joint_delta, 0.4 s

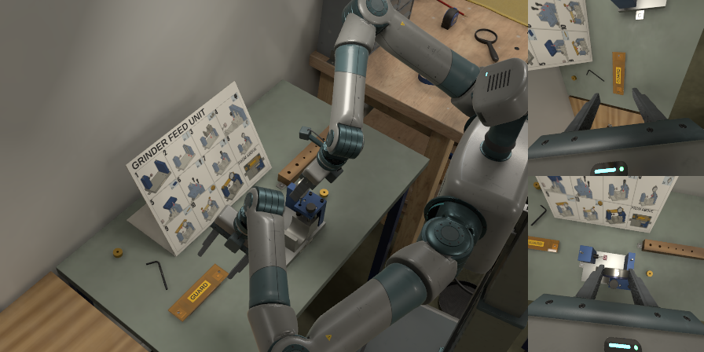R joints 118 -3 -103 117 -88 78 128, 456 103 184, 36 -6 -93, -17 -99 0, 55. L joints 92 73 -80 131 -105 94 -33, 527 410 188, 37 14 -92, -93 1 -37, 77. Torso joints 727. Camera 72 1131 1487, 28 -59 -76, -88 -48 4

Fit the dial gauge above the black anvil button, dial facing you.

R492500491508482493513492
